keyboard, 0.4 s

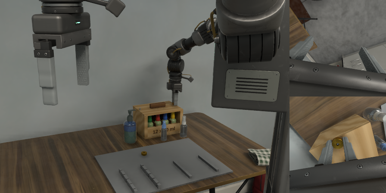R 167 540 1648, 0 100 0, 16 0 -99, 25. L -129 141 513, 0 100 0, -23 0 -97, 110. Base. Camera 1441, 0 29 96, 100 0 0

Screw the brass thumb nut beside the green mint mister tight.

R> e12 x25
